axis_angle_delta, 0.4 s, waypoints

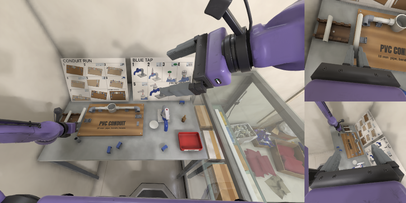R 370 -38 495, 37 73 -58, 91 -17 37, 94. L 456 446 55, 61 6 -79, 3 -100 -4, 14. Base. Camera 126 1 677, 64 2 -77, 2 -100 0

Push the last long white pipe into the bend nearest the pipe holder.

right position: 0.1 0.0 0.0
left position: -1.0 -2.3 -1.1; rotation: -1.00 -0.02 0.00 2.4; gripper: 0.7
base: 0.0 0.0 0.0
